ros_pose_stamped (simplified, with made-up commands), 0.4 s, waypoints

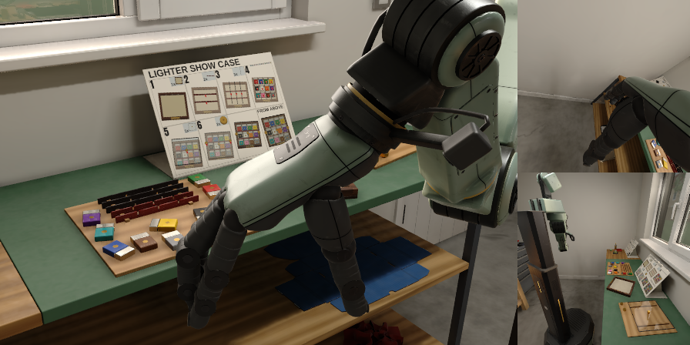R 529 482 325, 0 0 -100, 100 0 0, 115, tips 19 -13 148, 27 125 149, 5 126 150, -16 126 145. Base. Camera 575 898 629, -6 -92 -40, -100 7 1
pose: {position: {x: 0.5288, y: 0.4825, z: 0.3248}, orientation: {x: -0.707, y: -0.707, z: 0.001, w: 0.001}}
gripper: {position: 0.1152}
thumb: {thumb_x: 0.0194, thumb_y: -0.0128, thumb_z: 0.1475}
index: {index_x: 0.0273, index_y: 0.1251, index_z: 0.1491}
middle: {middle_x: 0.0051, middle_y: 0.1257, middle_z: 0.1499}
ring: {ring_x: -0.0162, ring_y: 0.1261, ring_z: 0.1454}
base: {forward: 0.0000, left: 0.0000, turn_left: 0.000}

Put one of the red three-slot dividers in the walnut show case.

pose: {position: {x: 0.5276, y: 0.4823, z: 0.3255}, orientation: {x: -0.707, y: -0.707, z: 0.000, w: 0.000}}
thumb: {thumb_x: 0.0193, thumb_y: -0.0128, thumb_z: 0.1476}
base: {forward: 0.0716, left: -0.0037, turn_left: -0.106}
